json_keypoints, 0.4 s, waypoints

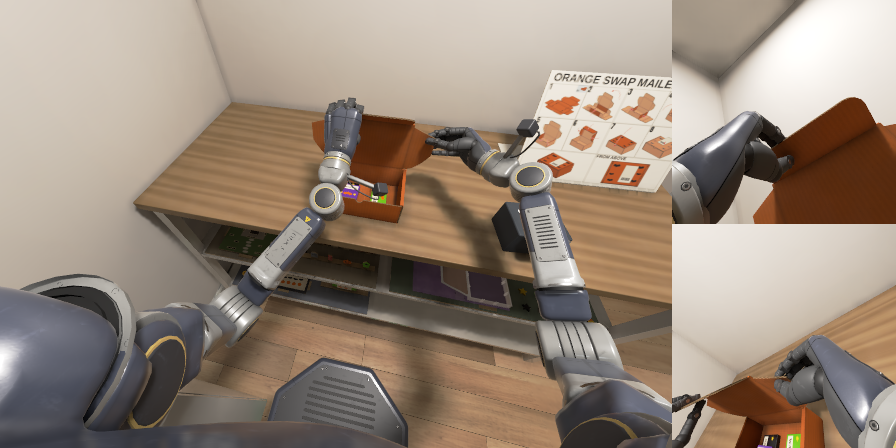R 681 -114 186, 20 96 -18, 98 -20 1, 0, tips 15 38 124, 21 50 124, 3 51 125, -12 52 122, -27 51 109. L 653 76 243, 98 -3 -19, -19 1 -98, 0, tips 16 -37 124, 21 -51 124, 5 -51 124, -13 -52 122, -27 -59 109. Base. Head 12 53. Camera 107 14 540, 59 12 -80, 20 -98 0
{"right": {"points": [657.3, -230.1, 207.0, 671.6, -112.4, 185.5, 691.2, -116.5, 185.7], "thumb": [14.8, 37.8, 123.5], "index": [20.6, 50.2, 123.7], "middle": [3.3, 51.0, 125.2], "ring": [-12.3, 52.3, 122.3], "little": [-27.4, 51.0, 108.9]}, "left": {"points": [535.5, 79.8, 265.8, 651.2, 76.0, 232.9, 655.1, 75.9, 252.5], "thumb": [15.5, -37.1, 123.6], "index": [21.4, -51.3, 124.2], "middle": [4.7, -51.0, 124.4], "ring": [-13.3, -51.7, 121.9], "little": [-27.2, -59.2, 108.7]}, "base": [0.0, 0.0, 0.000], "head": [0.202, 0.921]}

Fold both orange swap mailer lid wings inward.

{"right": {"points": [657.7, -231.2, 207.0, 671.9, -113.5, 185.9, 692.0, -117.7, 185.9], "thumb": [18.1, 62.8, 112.2], "index": [19.8, 42.7, 120.2], "middle": [5.3, 41.0, 119.2], "ring": [-11.3, 46.2, 119.3], "little": [-27.1, 50.3, 108.6]}, "left": {"points": [527.8, 79.7, 218.9, 647.2, 76.2, 203.3, 648.1, 76.3, 223.3], "thumb": [17.6, -62.5, 112.5], "index": [20.5, -42.5, 120.0], "middle": [4.7, -42.2, 120.5], "ring": [-11.5, -43.7, 118.0], "little": [-27.1, -58.9, 108.8]}}
